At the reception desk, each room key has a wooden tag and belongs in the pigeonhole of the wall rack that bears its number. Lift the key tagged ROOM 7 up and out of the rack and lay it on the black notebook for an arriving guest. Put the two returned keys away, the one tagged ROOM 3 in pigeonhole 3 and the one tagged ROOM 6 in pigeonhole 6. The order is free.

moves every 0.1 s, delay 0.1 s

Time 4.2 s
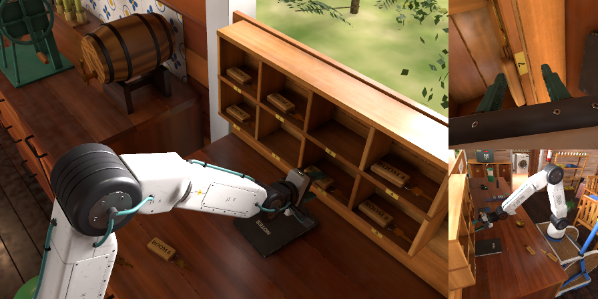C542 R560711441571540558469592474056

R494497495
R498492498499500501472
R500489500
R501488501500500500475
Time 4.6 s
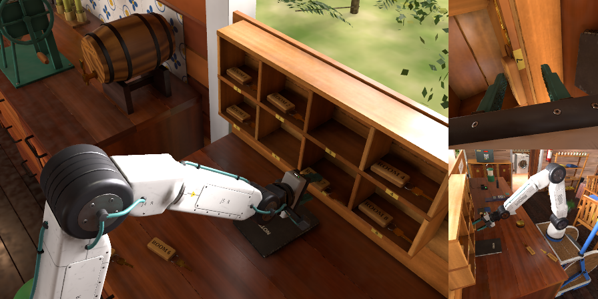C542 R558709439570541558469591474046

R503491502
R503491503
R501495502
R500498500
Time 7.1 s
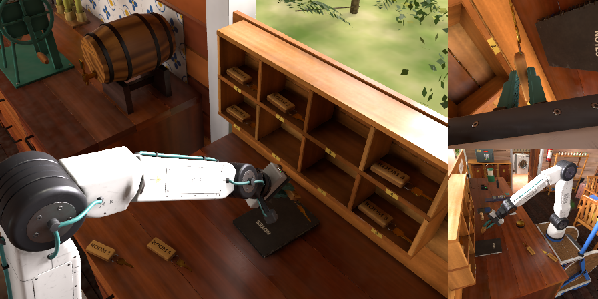C542 R539709435561567543435573479015

R494518510494515509500
R494518510494516507500
R494517510494517504500
R495517510494517501500
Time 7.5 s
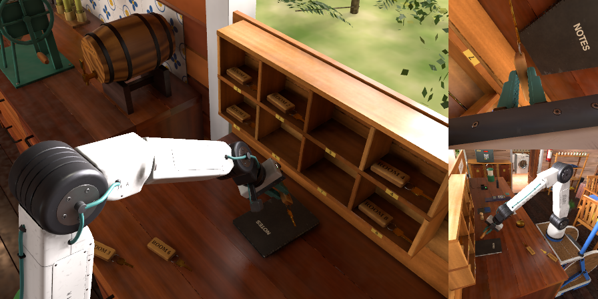C542 R536717439560577522423563490015

R495516509494517499500
R495515509495517497500
R496514509496517494500
R496514508496516492500
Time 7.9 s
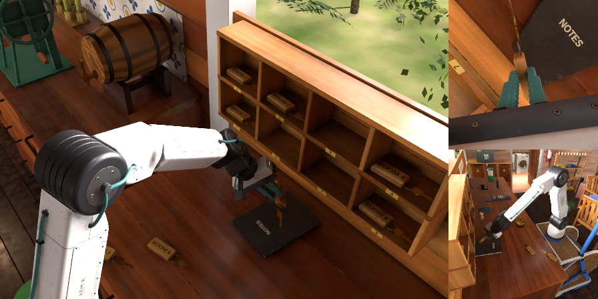C542 R534724443565576499424565505015

R497512508496515491500
R497511508497514490500
R497509506498510490500
R498505505499507492500
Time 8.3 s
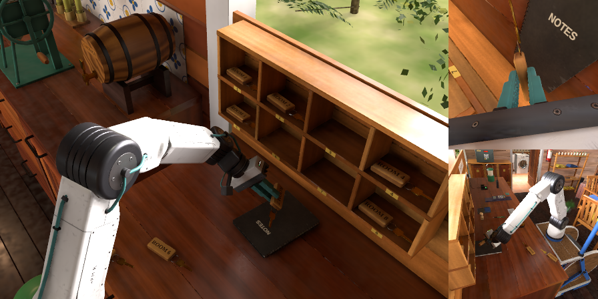C542 R533729447573566480437575517015

R499502502
R500502500500501499500
hold
hold
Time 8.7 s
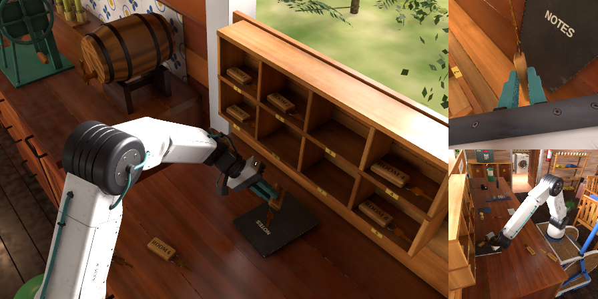C542 R533730447575562476442579520015

R504511499
R509523497
R511527497
R508522498
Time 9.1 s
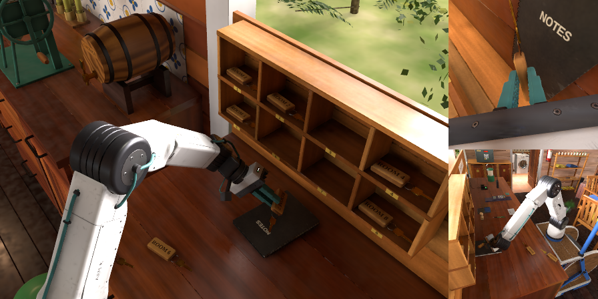C542 R535737447575562476442579520015

R504518499
R501512499500500500512
R499506500
hold
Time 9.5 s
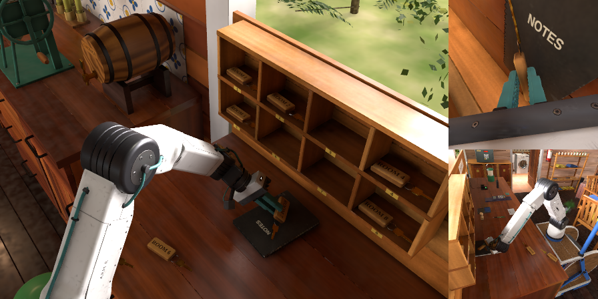C542 R537743446575561476442579520015

R499500500
hold
hold
hold
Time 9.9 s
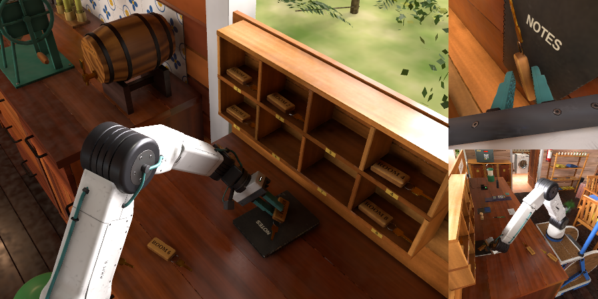C542 R537743446575562476442579520027

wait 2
R493499503
R485498505500500500504
R483491505
R484483504500501500515
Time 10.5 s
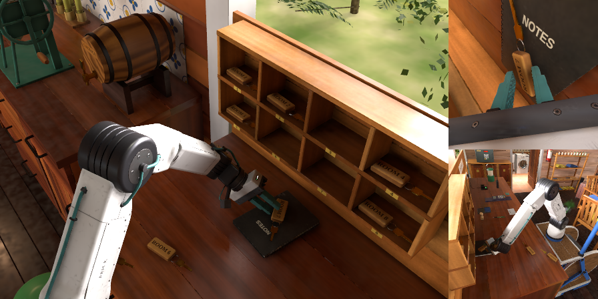C542 R533743448575562476442579520027

R479471504500501501500
R474462502501502503529
R467461495502506506500
R462468487503509510517
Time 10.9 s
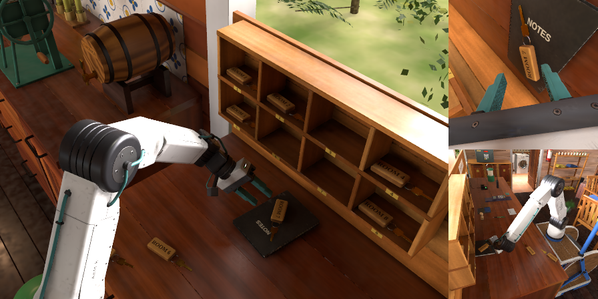C542 R524731449574563476440578521058

R458476483504510514500
R458482481503510516514
R459489482502510517500
R459495483502509517506
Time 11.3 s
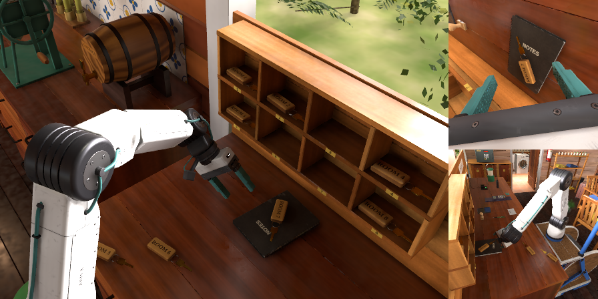C542 R506720442557577470431564533089

R460500483500508518500
R462503484499508518500
R464507485499508518500
R465510485498507518500
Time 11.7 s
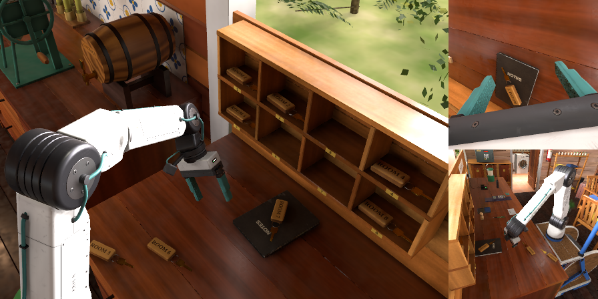C542 R489719435531589465422544543095

R467513486497507519500
R468515487497507519500
R470517487496506518500
R471518487495506518500
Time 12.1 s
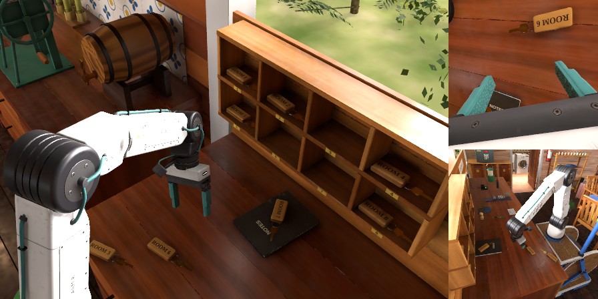C542 R474724429502592461417524550095

R472518488495506517500
R474517490496506516500
R479515491496505514500
R485511494497504510500
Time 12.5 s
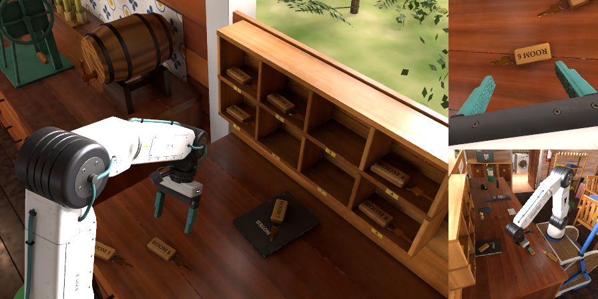C542 R461732424476586456418506557095

R492506497498502505500
hold
hold
hold
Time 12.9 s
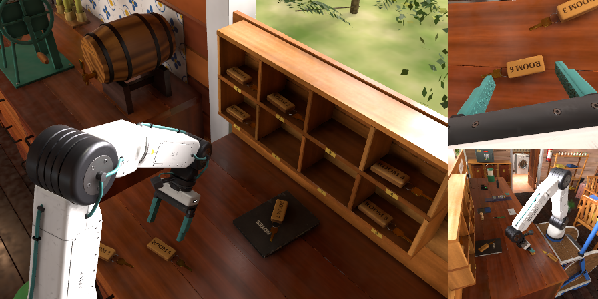C542 R457735422466582454420500559095

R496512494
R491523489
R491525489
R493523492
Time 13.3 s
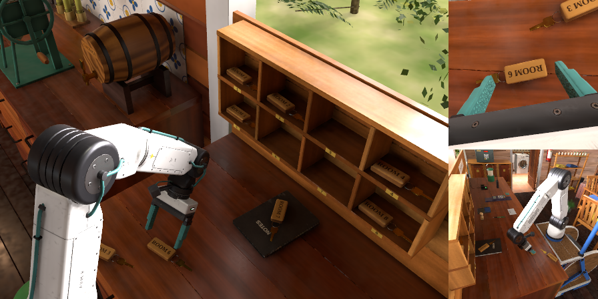C542 R455741419466582454420500559095

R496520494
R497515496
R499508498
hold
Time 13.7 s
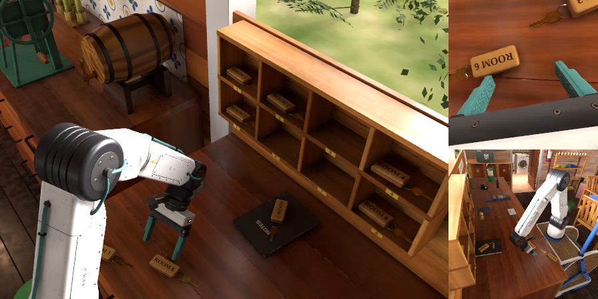C542 R453749417466582454420500559095

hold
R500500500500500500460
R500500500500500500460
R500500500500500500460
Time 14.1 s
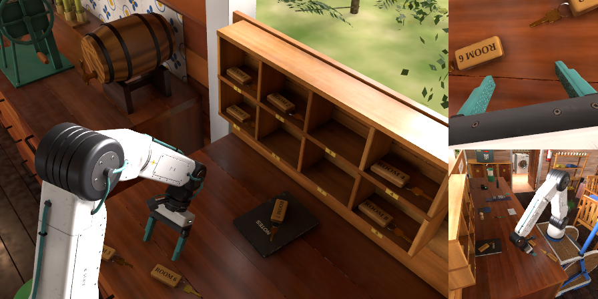C542 R453749417466582454420500559095

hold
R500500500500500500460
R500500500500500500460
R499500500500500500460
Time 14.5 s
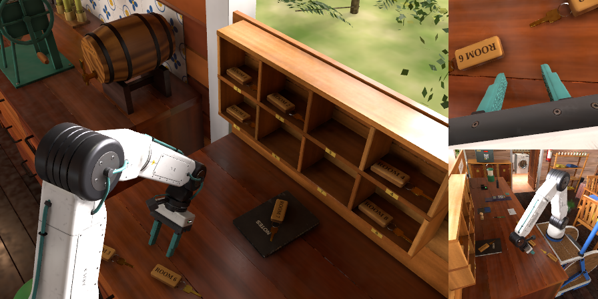C542 R453749417466582454420500559055

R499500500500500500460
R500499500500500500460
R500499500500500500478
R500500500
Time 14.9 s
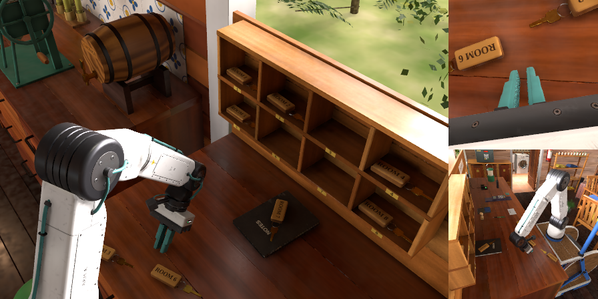C542 R453749417466582454420500559000

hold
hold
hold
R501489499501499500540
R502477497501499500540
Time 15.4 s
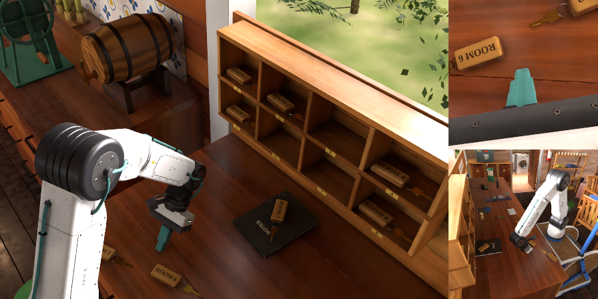C542 R453749417466582454419500559000

R506469491503498499540
R511467485504496498540
R515473477502495498540
R517484473499495499540
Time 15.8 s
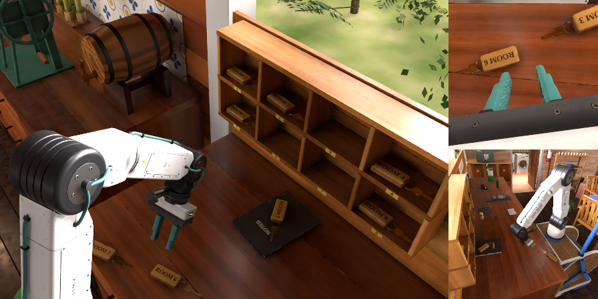C542 R457735412470585456417499556054

R514496475497495501536
R510505482496496502500
R505506491496498502500
hold
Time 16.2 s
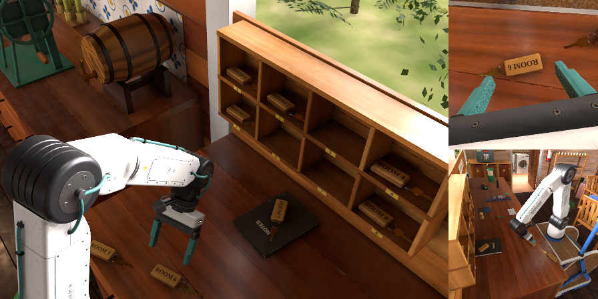C542 R462734403471582451414500550095

hold
R496512493
R492524486
R492525487
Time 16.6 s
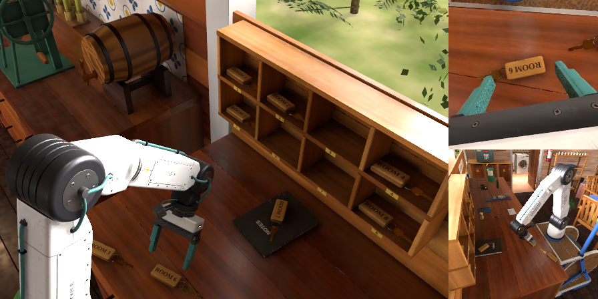C542 R461738400471582450413500550095

R494522490
R496519493
R498516496
R499509499
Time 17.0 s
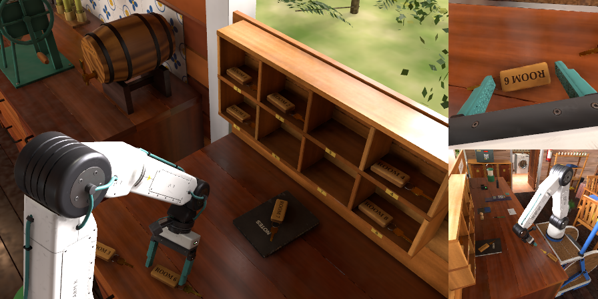C542 R459748396471582450413500550095

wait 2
R500500500500500500460
R500500500500500500460
R500500500500500500460
hold
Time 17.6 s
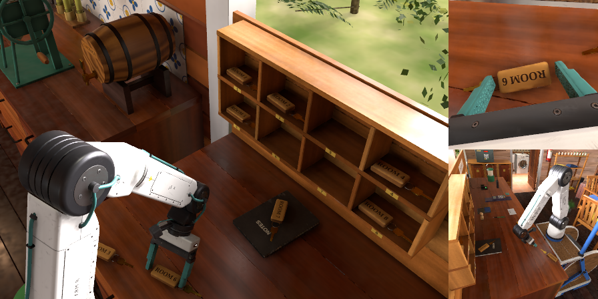C542 R459749396471582450413500550095

hold
R500500500500500500460
R500500500500500500490
R500500500500500500490
R500500500500500500490
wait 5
R502485501
R504470504501499499500
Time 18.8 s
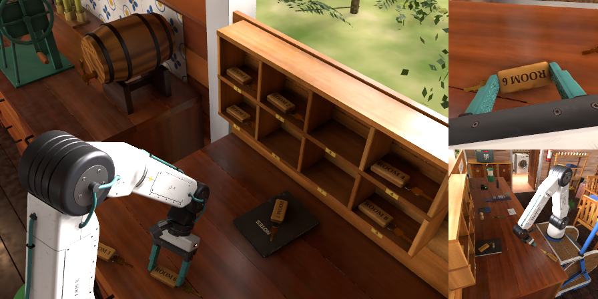C542 R459749396471582450413500550079

R508463507503494497500
R512465510503489496500
R515475511504486494500
R516487511504484493500
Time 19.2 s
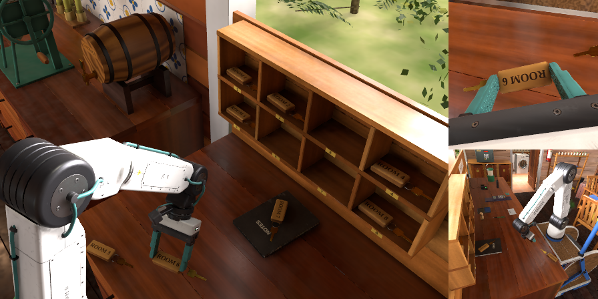C542 R462735399479584451409502542079

R516492511504483493500
R517493511504483494500
R517492511504482494500
R517492512503482493500
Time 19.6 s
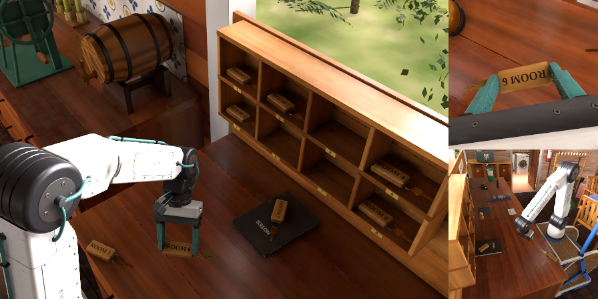C542 R469730404499589454402509519079

R517492512502483493500
R517491512502483494500
R517490512501482494500
R518491513501482493500
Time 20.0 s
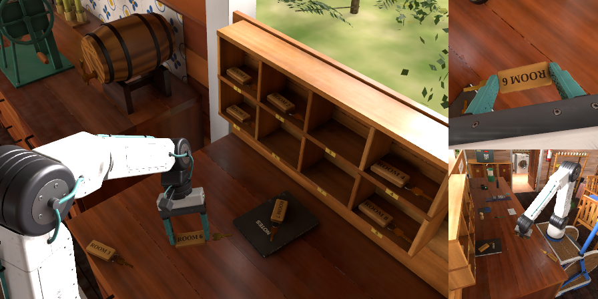C542 R477726409520589460402518493079

R518491513500482493500
R517490513499482493500
R517490513499483493500
R518490513499483494500
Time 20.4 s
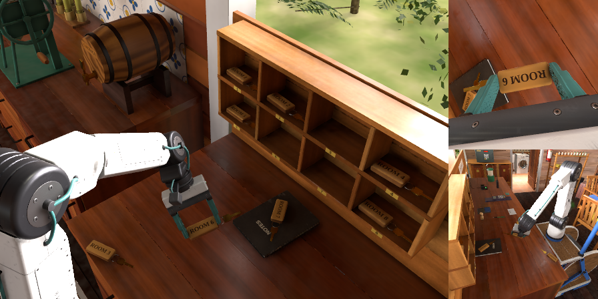C542 R485722415539586468410528466079

R518490514498482494500
R518490514497482493500
R517489514496483493500
R517489514496483493500
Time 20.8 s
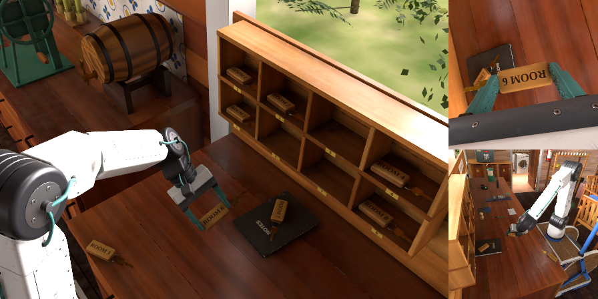C542 R493718421554581477426534443079

R518489514496483493500
R518489514495483493500
R517489514494483493500
R517489514494484493500
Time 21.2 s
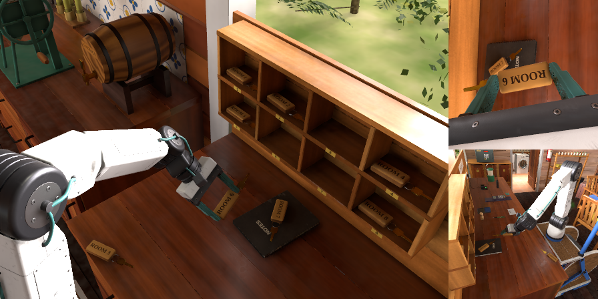C542 R501713428567573488447536423079

R518488514494484492500
R518489515493484492500
R517489515493484493500
R517488515493485493500
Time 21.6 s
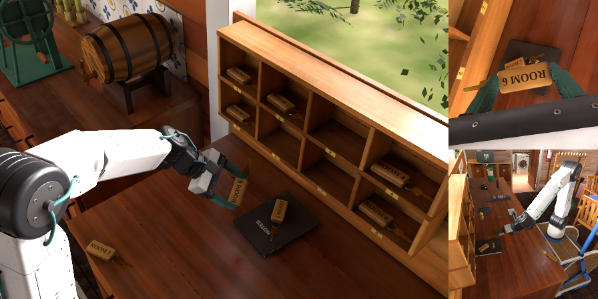C542 R509708434576565499472531409079

R517488514492485492500
R517489514491485492500
R517489514491485492500
R516489515491486492500
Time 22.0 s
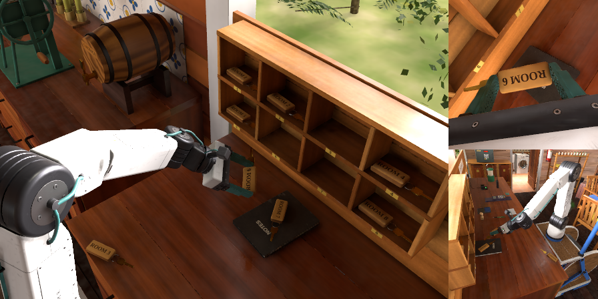C542 R516703441582556509497521402079

R516488515491486492500
R516489514491487492500
R513491511493490493500
R508494508495492495500
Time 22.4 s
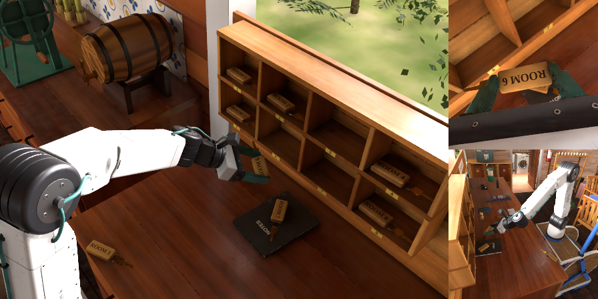C542 R524698447585548520519506402079

R504496504497496497500
R502498501499499499500
hold
hold
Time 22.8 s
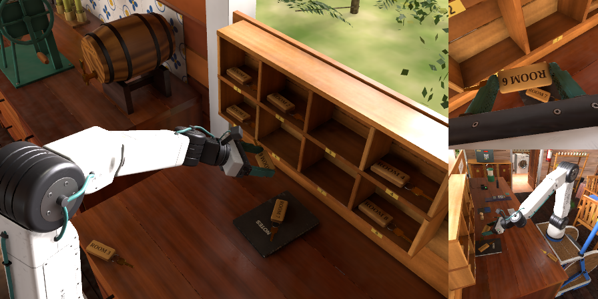C542 R526697449586545523526500404079

R508504508
R517507516
R521509520
R520507521
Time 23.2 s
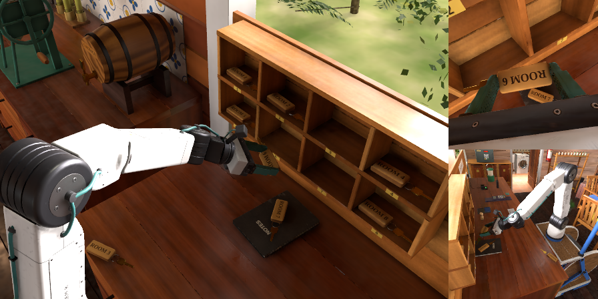C542 R530698453586546523526500404079

R520506522
R519504522
R517503520
R516502517
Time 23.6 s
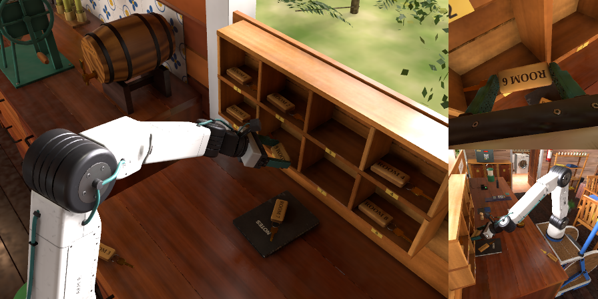C542 R539701462586546523526500403079

R515502514
R514502513
R510503510
R506505505500500500510
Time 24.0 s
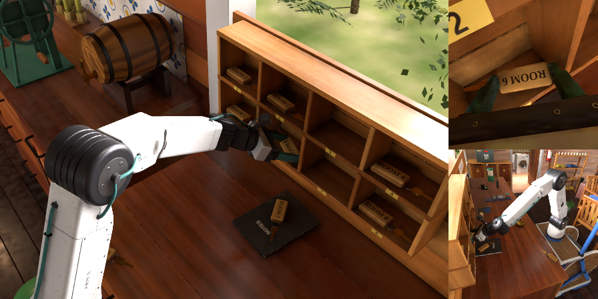C542 R546702469586546523526500404079

R502503502500500500508
hold
R500501500
hold
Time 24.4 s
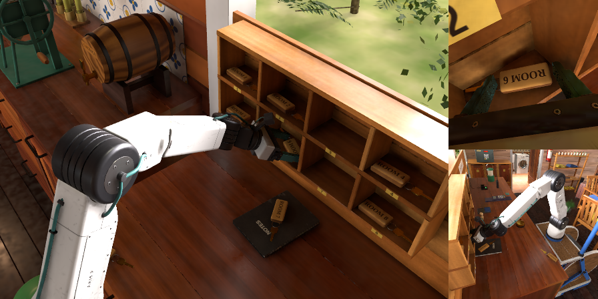C542 R547703471586546523526500404089

hold
hold
hold
hold
R489494496
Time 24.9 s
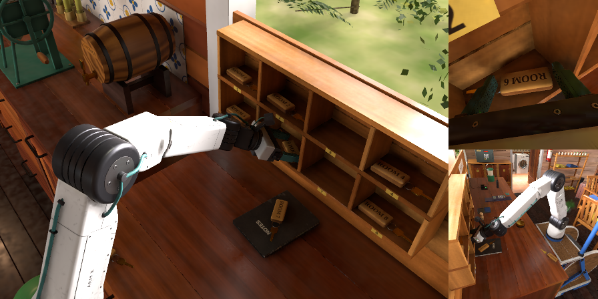C542 R547704471586546523526500404087

R479489492500500500503
R472486490
R469489488500500500508
R461491484502502502500
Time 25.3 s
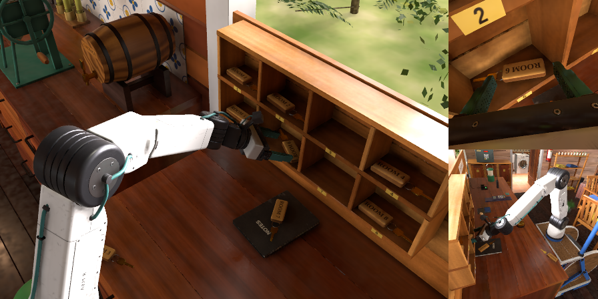C542 R538699467586545523526500404095

R457495482505504504500
R461501484508508506500
R469508488509511509500
R473511490510512510500
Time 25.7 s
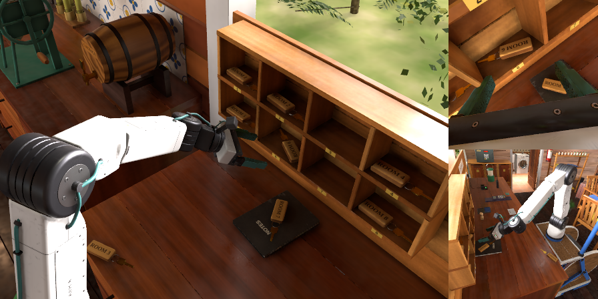C542 R521698460585549520518510402095

R474510490511512510500
R473511490510513510500
R473511490509513510500
R473511490509513509500
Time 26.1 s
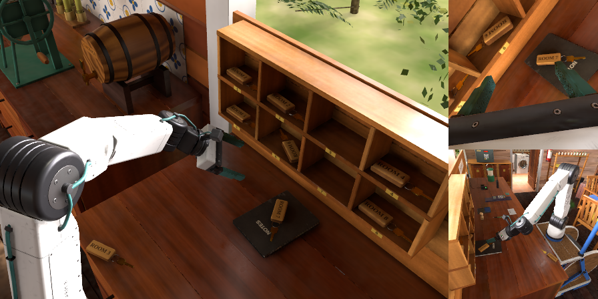C542 R509703456580559513496527404095

R473511490509514509500
R473511490509514510500
R472510489508514510500
R472511489507514509500
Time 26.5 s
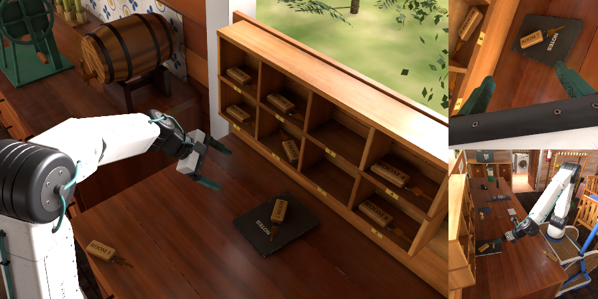C542 R497708451573568506472538412095

R472511490507514509500
R472510490507515509500
R471511490506515510500
R472511489505515510500
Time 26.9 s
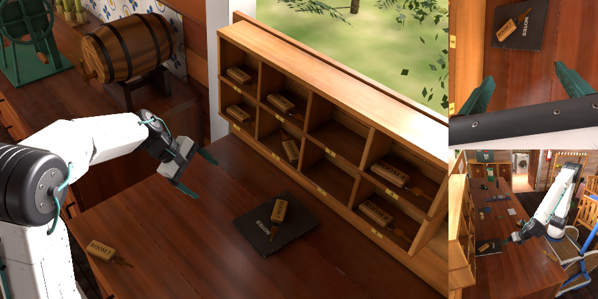C542 R484713447563577499448541425095

R471511489504516509500
R471510490504516509500
R471510490503516509500
R472510489502516509500
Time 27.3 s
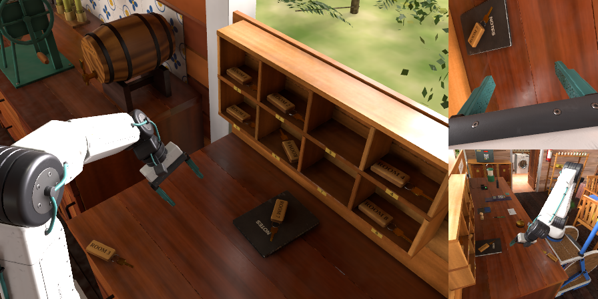C542 R471717442551586491427537443095

R472511489502516509500
R471510489501517508500
R471509490500517508500
R471510490499517509500
